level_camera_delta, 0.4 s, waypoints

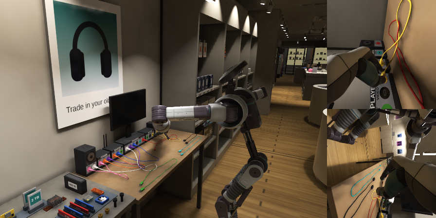R 422 697 2186, -74 66 -8, 0 -12 -99, 16, tips 21 33 153, 23 84 155, 9 54 92. L -67 774 2129, -67 59 45, -46 15 -88, 3, tips 20 -41 153, 24 -72 156, 9 -56 78. Base. Camera 835, 0 24 97, 100 -1 0

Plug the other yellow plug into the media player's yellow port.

R500500500500500500501t500500500i500500500m500500500 L496500499500500500497t501489497i502512496m500500501 B500500500
